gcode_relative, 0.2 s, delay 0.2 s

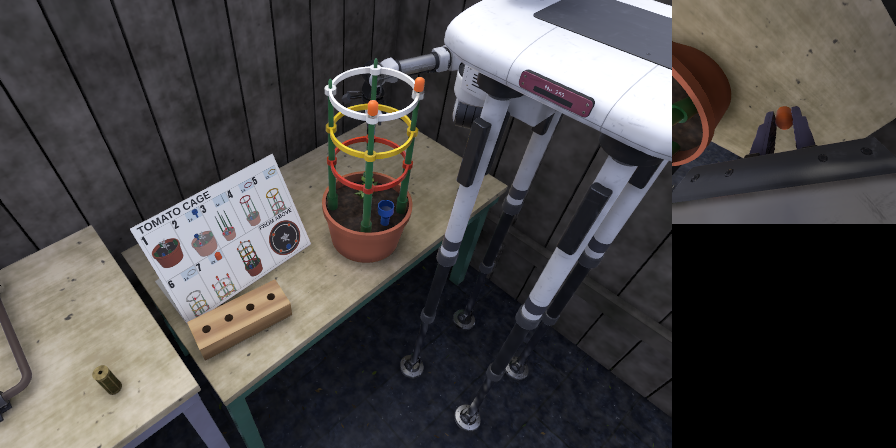R 592 26 213, -1 0 -100, 82 -58 0, 23. Base. Camera -292 920 1153, 51 -43 -74, -64 -76 0

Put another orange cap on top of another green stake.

G91 G1 X-0.3 Y23.6 Z46.0 A0.0 B0.0 C0.0 S0.0
